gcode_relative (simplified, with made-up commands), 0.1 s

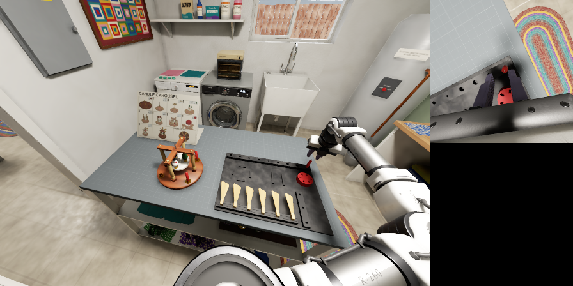R 823 -345 937, 29 -7 -96, -25 -97 -1, 27. Base. Camera 253 18 1441, 73 16 -66, 21 -98 0

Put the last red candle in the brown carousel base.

G91 G1 X0.4 Y-0.4 Z-0.8 A0.2 B0.1 C-0.3 S27.4
